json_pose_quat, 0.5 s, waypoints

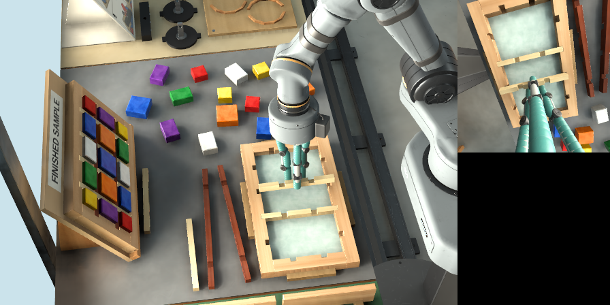R 367 -99 52, -4 19 -98, 87 49 6, 19. Base. Camera 589 786 1351, -5 -60 -80, -99 12 -2
{"arm": {"position": [0.367, -0.099, 0.052], "rotation": [0.063, -0.500, -0.860, -0.072], "gripper": 0.019}, "base": [0.000, 0.000, 0.000]}

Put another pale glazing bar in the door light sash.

{"arm": {"position": [0.371, -0.099, 0.043], "rotation": [0.056, -0.499, -0.861, -0.076], "gripper": 0.009}}
